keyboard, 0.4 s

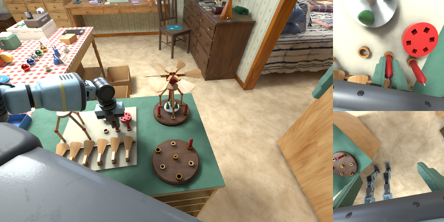R 384 208 239, 0 100 0, 93 0 -38, 110. L -239 564 460, 0 100 -1, 99 0 14, 13. Base. Camera 615, 0 71 70, 100 0 0

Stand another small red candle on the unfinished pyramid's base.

L> d16 r42 s13 e1 x13
